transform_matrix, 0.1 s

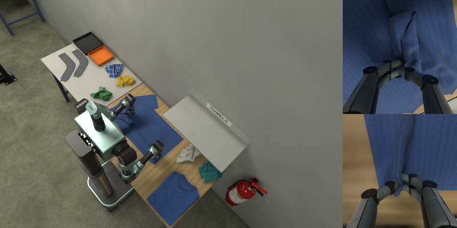R 333 -248 28, -6 0 -100, 100 1 -6, 0, tips 0 -5 142, 12 6 144, -12 7 144. L 427 222 32, -11 0 -99, -86 51 9, 0, tips 0 5 142, 12 -6 144, -12 -6 144. Base. Camera -187 -703 1944, 41 30 -86, 72 -69 10
right matrix: -0.005 0.998 -0.057 0.333 1.000 0.005 0.000 -0.248 0.000 -0.057 -0.998 0.028; gripper: 0.000; thumb: 0.000 -0.005 0.142; index: 0.012 0.006 0.144; middle: -0.012 0.007 0.144
left matrix: -0.506 -0.856 -0.106 0.427 -0.861 0.509 0.002 0.222 0.053 0.092 -0.994 0.032; gripper: 0.000; thumb: 0.000 0.005 0.142; index: 0.012 -0.006 0.144; middle: -0.012 -0.006 0.144
base: 0.000 0.000 0.000

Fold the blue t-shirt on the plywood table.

right matrix: -0.005 0.998 -0.056 0.341 1.000 0.005 0.000 -0.248 0.000 -0.056 -0.998 0.028; thumb: 0.000 0.019 0.126; index: 0.012 -0.014 0.133; middle: -0.012 -0.014 0.133
left matrix: -0.507 -0.857 -0.090 0.438 -0.861 0.509 -0.001 0.223 0.047 0.077 -0.996 0.033; thumb: 0.000 -0.018 0.126; index: 0.012 0.014 0.133; middle: -0.012 0.013 0.133
